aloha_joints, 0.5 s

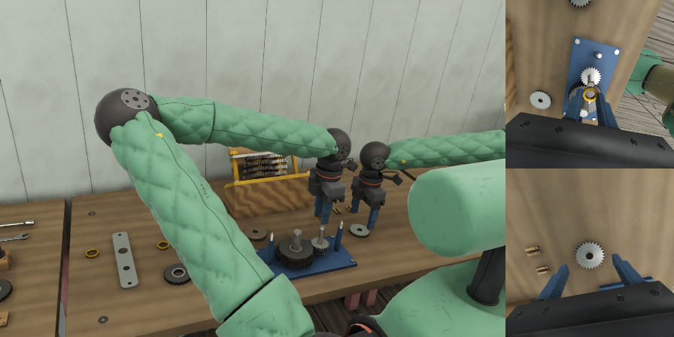R joints 117 53 -115 124 -79 79 -24, 633 -224 58, 0 0 -100, -100 0 0, 80. L joints 123 26 -108 122 115 -74 -2, 561 -32 144, 0 0 -100, -100 -2 0, 25. Torso joints 484. Base. Camera -244 484 768, 83 -32 -47, -33 -94 6
[2.155, 0.461, -1.879, 2.128, 2.001, -1.291, -0.031, 0.22, 2.045, 0.927, -2.010, 2.160, -1.372, 1.378, -0.422, 0.73, 0.484, 0.000, 0.000, 0.000]

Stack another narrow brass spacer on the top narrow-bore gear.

[2.138, 0.451, -1.883, 2.130, 1.983, -1.280, -0.029, 0.00, 2.037, 0.927, -2.013, 2.160, -1.381, 1.372, -0.421, 0.73, 0.484, 0.000, 0.000, 0.000]
